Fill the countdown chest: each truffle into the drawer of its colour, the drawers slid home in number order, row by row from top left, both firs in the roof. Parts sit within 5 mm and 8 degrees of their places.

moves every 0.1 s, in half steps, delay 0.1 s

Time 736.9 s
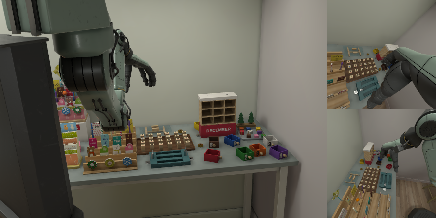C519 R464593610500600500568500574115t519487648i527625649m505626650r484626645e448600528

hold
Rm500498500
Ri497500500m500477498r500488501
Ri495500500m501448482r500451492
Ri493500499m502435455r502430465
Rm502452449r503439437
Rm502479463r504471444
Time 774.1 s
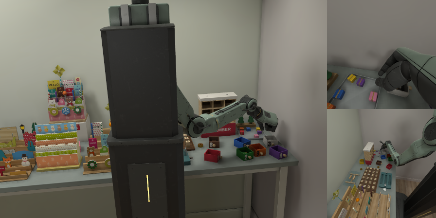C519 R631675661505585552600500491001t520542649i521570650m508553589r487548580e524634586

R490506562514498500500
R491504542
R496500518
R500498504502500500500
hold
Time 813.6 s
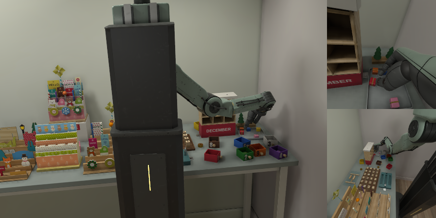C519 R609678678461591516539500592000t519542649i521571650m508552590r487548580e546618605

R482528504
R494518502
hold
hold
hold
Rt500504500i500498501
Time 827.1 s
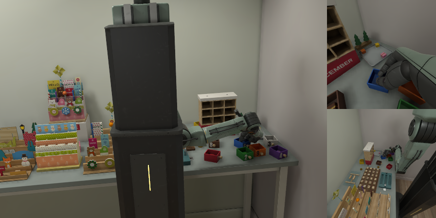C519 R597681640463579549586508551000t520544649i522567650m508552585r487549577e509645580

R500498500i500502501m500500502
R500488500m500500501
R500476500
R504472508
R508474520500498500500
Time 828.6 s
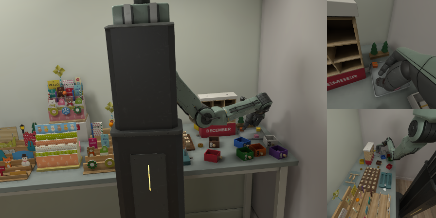C519 R607675671459589520554506584000t519542648i522571651m508552589r487548579e538627599

R517500558498474488500
R517500550498478490500
R515502544498482490500
R513500540500488492500
R511502530
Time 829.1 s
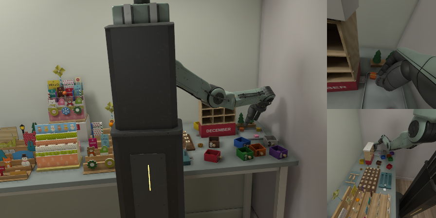C519 R613676685464593508532504595000t519542648i522571651m508552589r487548579e552608613

R506500516
hold
R500500500500500500500
hold
R500498500
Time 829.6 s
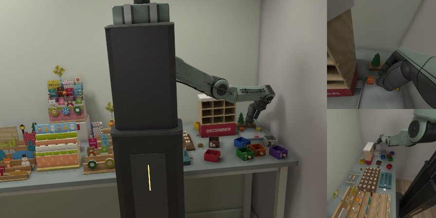C519 R614676689466594507530504595000t519542648i522571651m508552589r487548579e556600616

hold
hold
R488506502
R476512505
R470518505500498500500
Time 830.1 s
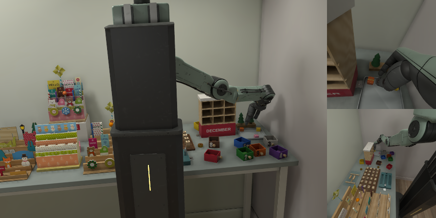C519 R613676690466594507530504595000t519542648i522571651m508552589r487548579e555602616

R474520505
R484522502
R494522500
R500512500
hold
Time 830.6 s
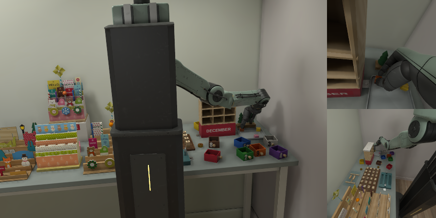C519 R608682691466594507529504596000t519542648i522571651m508552589r487548579e551608616

hold
hold
hold
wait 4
Ri499499499
hold
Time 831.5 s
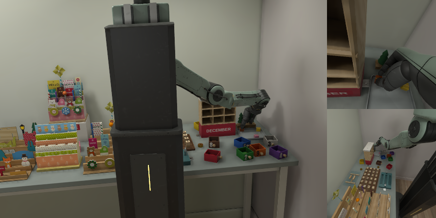C519 R608682691466594507529504596000t519542648i522571651m508552589r487548579e551608616

Rt500502500i500496500
Rt500505500
Ri500495500
Rt500504500i501494500
Rt500501499i500497499
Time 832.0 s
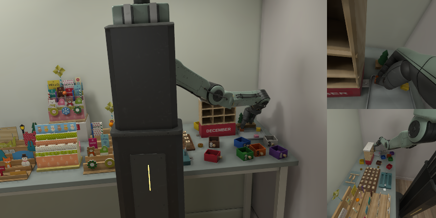C519 R608682691466594507529504596000t519546649i522566651m508553590r487548579e551608616

Rt501505498i501494498m500500497r500500498
Ri501495497m500499496r500500496
Rt500504499i500499499
R498494498t500504499i500500499m500500496r500500496
R500480494r500501497
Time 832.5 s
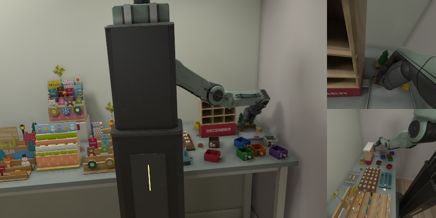C519 R608682690466594507529504596000t519544649i522564650m508552586r487548576e551608616

R502468480m500501497
R503464448500498500500
R502466418500492500500
R504470402500488502500
R505478396500484504500t501504499i501496499m500500499
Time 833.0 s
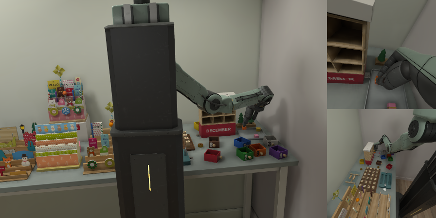C519 R608674677466594506525503597000t519545649i522565650m508553582r487549573e547616609

R505484394500482504500t501505498i501495498r500501499
R505484394498482502500m500500498r500501498
R505484394498482502500t501506498m500500497r500501497
R505484392498482504500
R505486392498480504500
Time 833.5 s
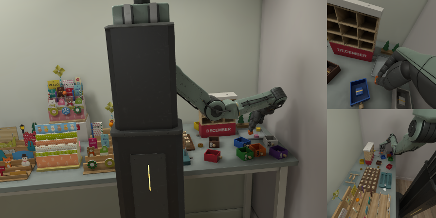C519 R610669648465594500510503599000t519545648i522565650m508553580r487551571e548619596

R505488396498482502500i501494498m500501499r500500499
R504494406498486502500
R504506424498488502500
R503520450498492502500
R501524474
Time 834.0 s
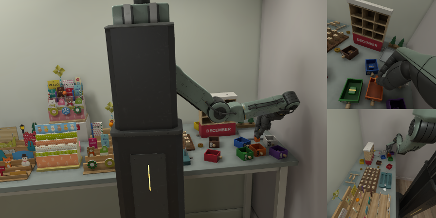C519 R611668623464593495496504600000t519545648i522565650m508554578r487551569e552618585

R500516490t500504499i500496499
R500504498t500503499i500497499m500499501r500500501
Rm500499502r500499502
Rm500499503r500499503
R500510500
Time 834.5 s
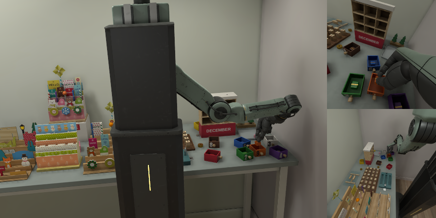C519 R611671620463593494496505600000t519545648i522565650m508553580r487550571e553617584

R500534500
R500548500
R500544500
R500530500
R500514500
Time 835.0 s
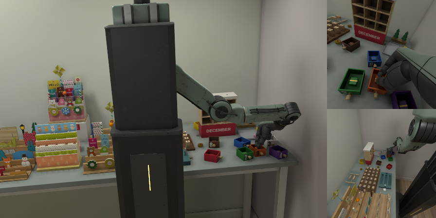C519 R611681620463593494496505600000t519545648i522565650m508553581r487550572e554616584

hold
hold
R500500500m500500501r500500501
Rt501501500i500500499m500500503r500499503
Rt501498500i500503500m500501504r500499506
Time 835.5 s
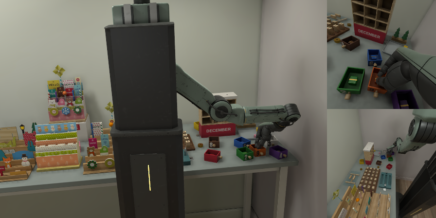C519 R611682620463593494496505600000t519545648i522565650m508553582r487550573e554616584

Rt500497500i499505500m500500503r500499506
Rm500500503
Rm500500503
R500494500
R500482500m500500502
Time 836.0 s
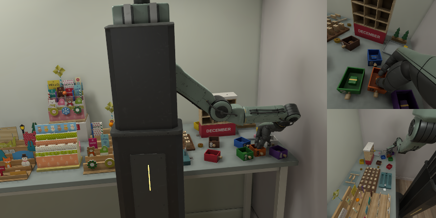C519 R611682620463593494496505600001t519542648i521570650m508553587r487548579e554616584

R496474502m500500502
R488472506
R474474513m500500501
R460482519
R458490517500502502500
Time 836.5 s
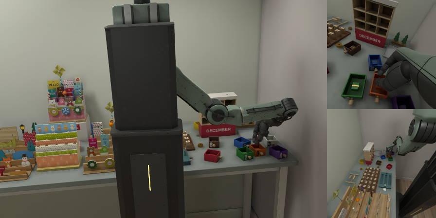C519 R607675622464593494496505600001t519542648i521571650m508553589r487548579e550620585

R474496509
hold
hold
hold
hold
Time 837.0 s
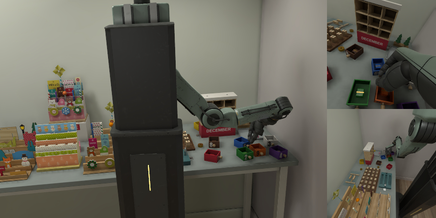C519 R603674624463593494497505600001t519542648i521571650m508553590r487548579e545625585

R472496513500504500500t500496500i499504500
R443494523498508498500t500493500i499507500
R427496528498514498500t501490500i499510500
R423496528500518498500t501489500i499511500
R421496530498520498500t500488500i499512500
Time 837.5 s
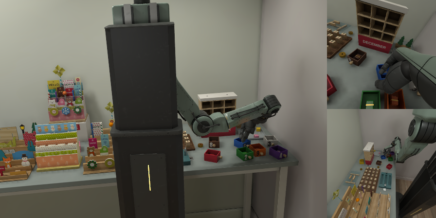C519 R591673629464593496505506600013t520534648i521578650m508553590r487548579e534633585

R417496534496522498500t500488500i499512500
R409496538496524496500t499488500i499511500
R405498538496526494500t500488500i500511500
R401498538496526494500t500489500i500511500
R399496536496526494500t500491500i500509500
